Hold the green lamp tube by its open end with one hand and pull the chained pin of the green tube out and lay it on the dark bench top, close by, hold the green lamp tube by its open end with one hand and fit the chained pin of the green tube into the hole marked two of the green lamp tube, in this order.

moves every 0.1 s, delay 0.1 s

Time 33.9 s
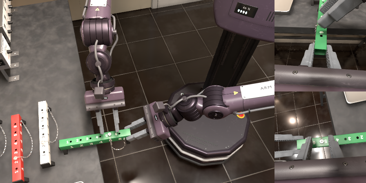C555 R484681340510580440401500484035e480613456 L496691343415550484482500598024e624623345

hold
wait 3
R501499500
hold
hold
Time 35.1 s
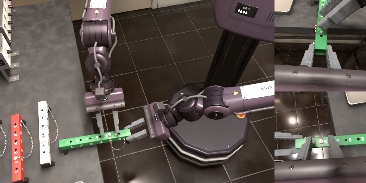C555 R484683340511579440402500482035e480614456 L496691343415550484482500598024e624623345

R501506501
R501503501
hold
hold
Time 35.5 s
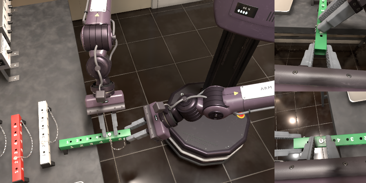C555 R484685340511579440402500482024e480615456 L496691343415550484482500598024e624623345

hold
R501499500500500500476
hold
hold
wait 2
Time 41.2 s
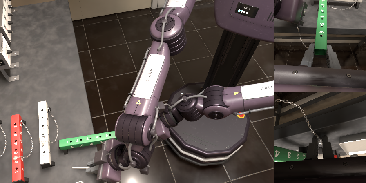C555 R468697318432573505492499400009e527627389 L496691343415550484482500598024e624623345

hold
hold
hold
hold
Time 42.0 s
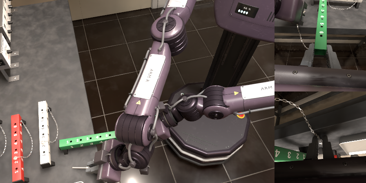C555 R468697318432573506492500400009e528627389 L496691343415550484482500598024e624623345

hold
hold
hold
hold
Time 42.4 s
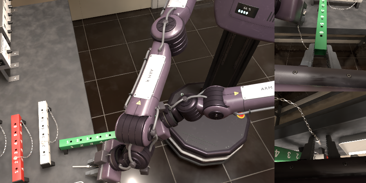C555 R468697318432573505492500400024e528627389 L496691343415550484482500598024e624623345

hold
R503496504e497501502
R504492504e494500503
R505486503e493498502
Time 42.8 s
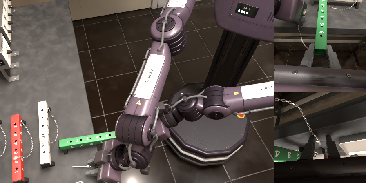C555 R468697318432573506492500400024e527627390 L496691343415550484482500598024e624623345

R506481502e494497502
R506484502e496498501
R504489503
R503494503
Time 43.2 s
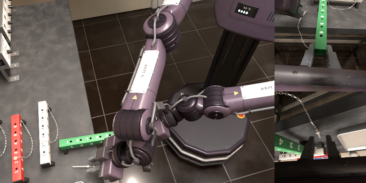C555 R470691318432573505492500400024e523626391 L496691343415550484482500598024e624623345

hold
hold
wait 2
R502498503
R503498504
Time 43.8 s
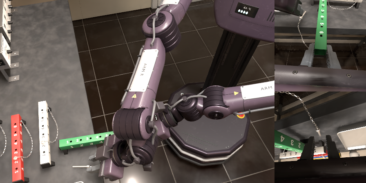C555 R470690318432573505492500400024e522626391 L496691343415550484482500598024e624623345

hold
hold
hold
R499502504500499499500
R496505504500497498500
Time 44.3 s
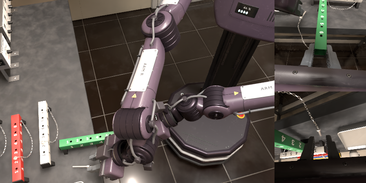C555 R470690318432573505492500400024e522626391 L496691343415550484482500598024e624623345

R493509505500495497500
R493511505499495497500
R494511504499497498500
R498509503
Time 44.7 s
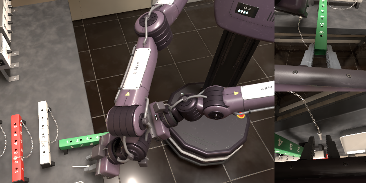C555 R467694319434576501498500400024e516628395 L496691343415550484482500598024e624623345

R500505502
R501502502
hold
hold
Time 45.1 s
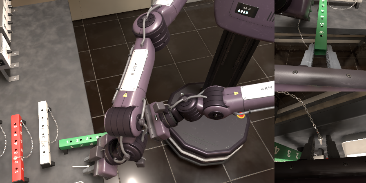C555 R466697319435576500499499400024e516630396 L496691343415550484482500598024e624623345

R502499502500500500476
hold
hold
hold
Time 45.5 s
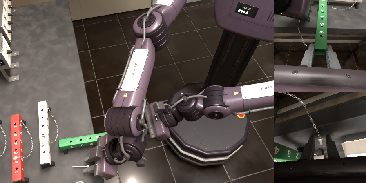C555 R466697320435576501499500400016e516630396 L496691343415550484482500598024e624623345

hold
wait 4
R504497502
R507495502
R510490502
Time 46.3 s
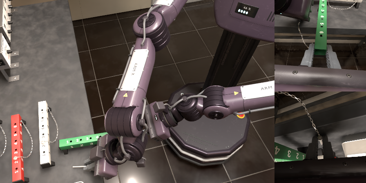C555 R466697320435576500499500400010e516630396 L496691343415550484482500598024e624623345

R513486503499500499500
R513480503494502494500
R511475505488505488500
R505475507484506484500
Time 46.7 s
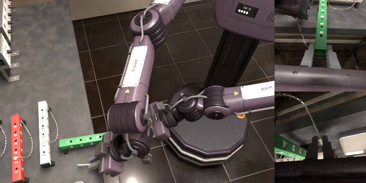C555 R471692320438578498498495400010e513629397 L496691343415550484482500598024e624623345

R500477507483507482500e473494522
R498479507484508481500e473485523
R497479510482509475500e471486529
R493479515480512467500e468491541
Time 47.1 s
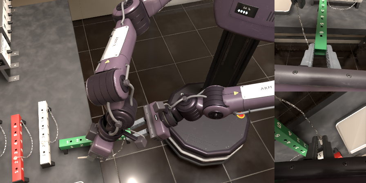C555 R471682322459589482483473405010e500626408 L496691343415550484482500598024e624623345

R490480519480514462500e472492541
R489484520482514460500e478489536
R489490519486513459500e487488523
R489493518489512459500e496489508
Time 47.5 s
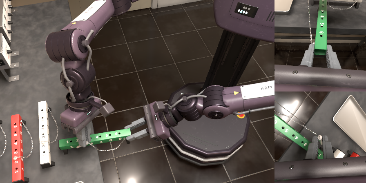C555 R466674330503591459447467422010e487621427 L496691343415550484482500598024e624623345

R492495514493509468500e502491491
R496497509497505480500e509490481
R501501505499503487500e511491474
R501500505499503489500e515491470
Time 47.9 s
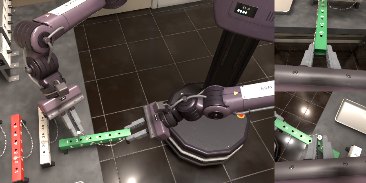C555 R462673335538576447427490433010e486617427 L496691343415550484482500598024e625623345

R500499506499503490500e515492473
R500499505499502494500
R502502505
R504504505e498504504
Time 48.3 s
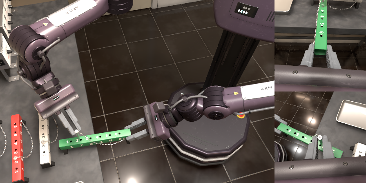C555 R460673336546569444423500436010e491614418 L496691343415550484482500598024e625623345

R504503503e497503505
R504502502500500500500e498501504
Re498500503
hold
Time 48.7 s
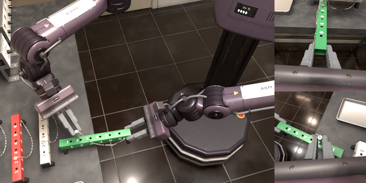C555 R460675337547569445423500436010e490615421 L496691343415550484482500598024e625622345

R504499503
hold
hold
R504499502
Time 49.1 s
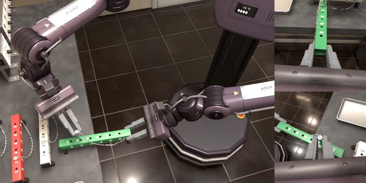C555 R460675337547569445423500436010e489615422 L496691343415550484482500598024e625623345

hold
hold
R504499502500500500500
R504499502501500499500e502498497
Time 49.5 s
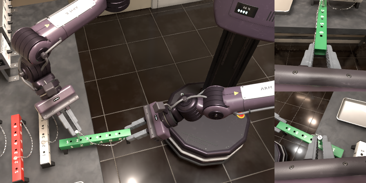C555 R460675337547569445423500436010e489615422 L496691343415550484482500598024e625623345

R505500502
hold
hold
hold
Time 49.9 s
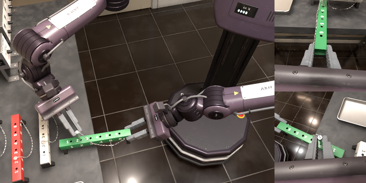C555 R461675337547569445423501436010e489614422 L496691343415550484482500598024e625623345

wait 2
R505500502
hold
R505499502
hold
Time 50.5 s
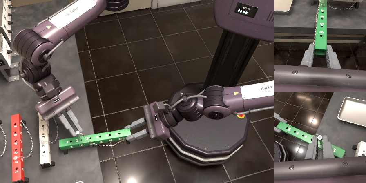C555 R461676337547569445423501436010e489615423 L496691343415550484482500598024e625623345

hold
R503499503e500500498
R503500503e500501498
R504501503500500500500e500501500
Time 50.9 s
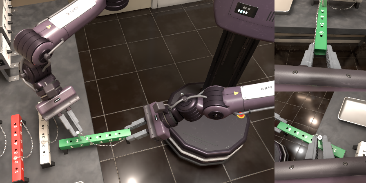C555 R461676337547569445423502436010e488615423 L496691343415550484482500598024e625623345

R504501502e500500499
R504501502e502501497
R504501502e502502494
Re502501495
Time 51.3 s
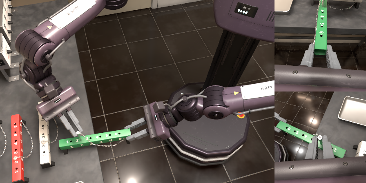C555 R461677337547569445423502436010e488615425 L496691343415550484482500598024e625622345

hold
hold
hold
R503501502
R503504502
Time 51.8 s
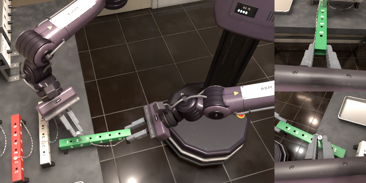C555 R461677337547569445423502436010e487615425 L496691343415550484482500598024e625623345

R504507502
R504508502
R504508502
R504508502
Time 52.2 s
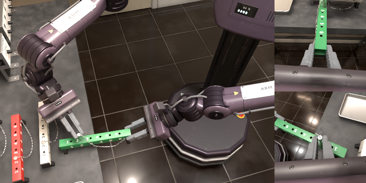C555 R461681337547569445423502436010e488616424 L496691343415550484482500598024e625623345

R504507502
R504505502
hold
hold
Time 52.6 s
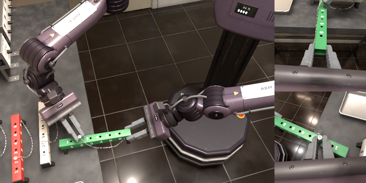C555 R461684337547569445423502436010e488618424 L496691343415550484482500598024e625623345

hold
hold
hold
R504499502500500499510
R504499502500500499508
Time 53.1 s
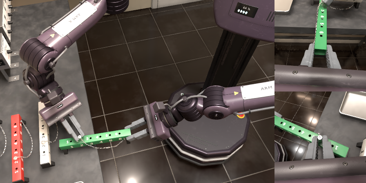C555 R461684337547569445423502436010e488618424 L496691343415550484482500598024e625623345

R504499502500500500500
hold
hold
hold
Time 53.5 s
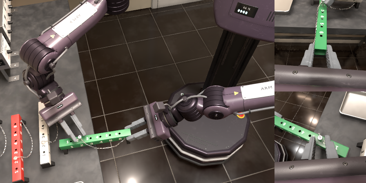C555 R461684337548569446423502436018e488618423 L496691343415550484482500598024e625623345

hold
hold
R504494501
R506489499
R507486499
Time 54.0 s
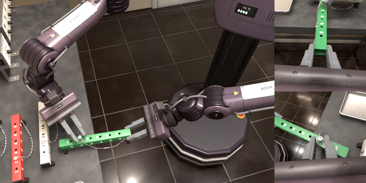C555 R461683337548569446423502436018e488618423 L496691343415550484482500598024e625623345

R508486500
R508492502
R508499504
R506505505
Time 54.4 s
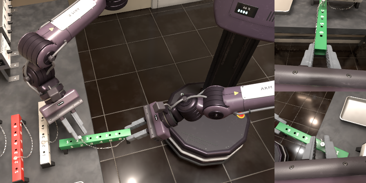C555 R463679336548569445423502436018e487616426 L496691343415550484482500598024e625623345

R505508503
R504508502
R504508502
R503506502
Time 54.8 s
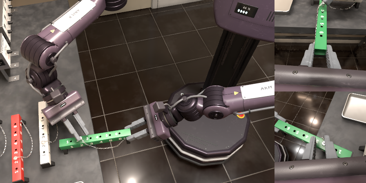C555 R464682337548569445423502436018e486618427 L496691343415550484482500598024e625623345

R503503502
hold
hold
R503497503501500500521
R503493503502501500500
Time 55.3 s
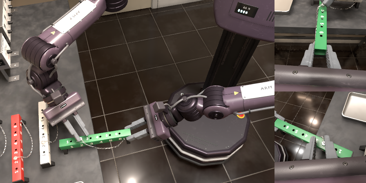C555 R464683337548569445423502436018e487619427 L496691343415550484482500598024e624623345

R503488503507508499500
R504486504514516497500
R506490505519524496500
R507494503522529496500
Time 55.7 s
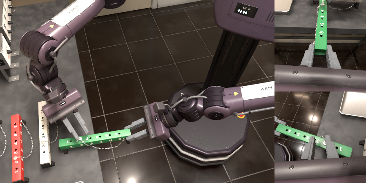C555 R464679337543574448416511447029e485617430 L496691343415550485482500598024e625623345

R508496502522532497500e499494499
R511497501521533498500e501489496
R511498502519534499500e501489493
R511499502516535500500e503486490 Le498500501
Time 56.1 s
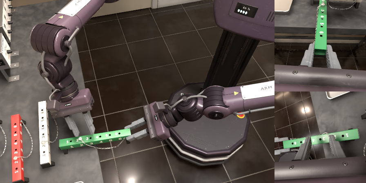C555 R466678338524588459403525497039e484615433 L496691343415550485482500598024e625623345

R511500503514537501500e505482489
R511501502513537502500e508478484
R510504503511537503500e511479480
R509504502509538505500e513488476
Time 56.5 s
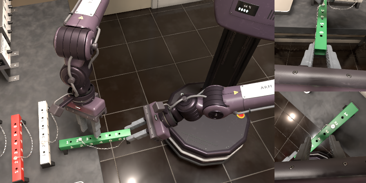C555 R471679339503596473418518554039e486607430 L496691343415550484482500598024e624622345

R508505501507538507500e515491474
R507508503506537508500e517496472
R504508502503532507500e516501473
R503511501502524506500e513515476
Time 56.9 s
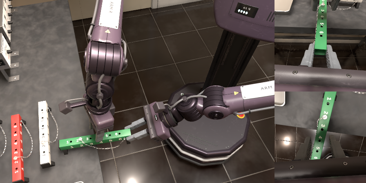C555 R473681339482598488460504592039e491602420 L496691343415550484482500598024e624622345

R502512501501513504500e507520486
R502514502e503516493
R502513502500501500500e503510494
R502512502
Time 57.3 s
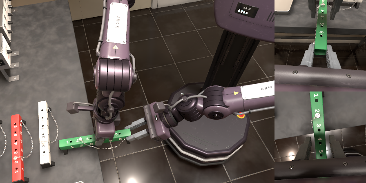C555 R474687339474597495482500598039e494608415 L496691343415550484482500598024e624622345

R502509501
R501505500
hold
R502500501
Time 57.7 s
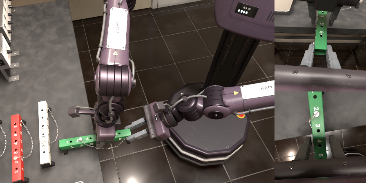C555 R474692339475597496483500599039e494610414 L496691343415550484482500598024e624622345

R502499502
hold
R501498501500500500461
hold
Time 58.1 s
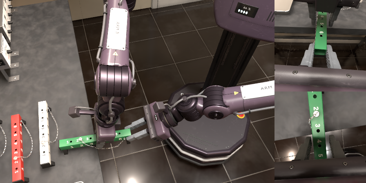C555 R474692339475597496483500598039e494610414 L496691343415550484482500598024e624622345

R502499501
hold
hold
hold
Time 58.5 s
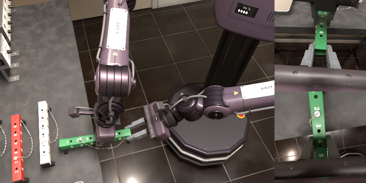C555 R474692339475597496483500599025e494610414 L496691343415550484482500598024e624622345

hold
hold
L501498500500500500515
hold
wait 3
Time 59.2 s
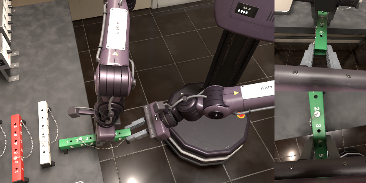C555 R474692339475597495483500598025e494610414 L496691343415550484482500598032e624622345

hold
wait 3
L505497502
L510494503
R502497501 L516488503
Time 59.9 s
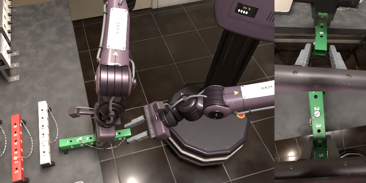C555 R474692339474597495483500598025e494610414 L497690343415550484482500598039e625622345

R502495501 L521482504
R500492501500498500500 L526475505
R498490501500495501500 L529469506
R495492502500486501500 L529467506
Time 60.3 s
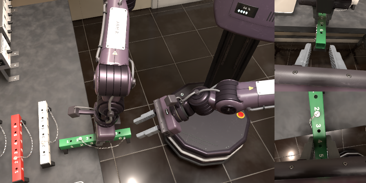C555 R474691339475597496482500598025e494610415 L504685344415550484482500598039e634616341

R492494502499476500500 L526468506
R489496503499472500500 L519475505
R488498503500470500500 L512484503
R488499502500470500500 L506493501
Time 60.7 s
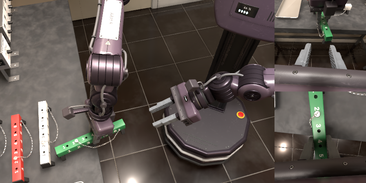C555 R470689340478597487451500587025e490609421 L516670347415550484482500598039e645608338

R489498501500470501500e496495509 L503498500
R489498501500470501500 Le497496501
R489497502500469500500
R488497503500469500500
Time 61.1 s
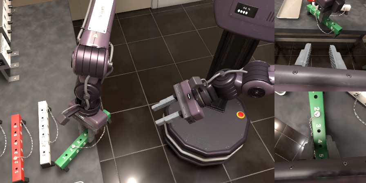C555 R464689340486597479417500555025e487607427 L518668347415550484482500598039e646606338

R488498502499470501500
R488498502499470501500
R489498502500471500500
R492499501500477501500
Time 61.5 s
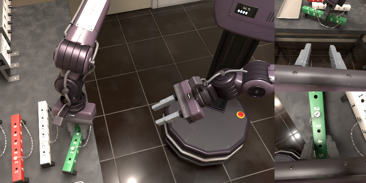C555 R458689341498597474401500510025e487607428 L517668347415550484482500598039e646606338

R495501501500483501500
R498503502500491501500
R501504502
R502503502499500500500
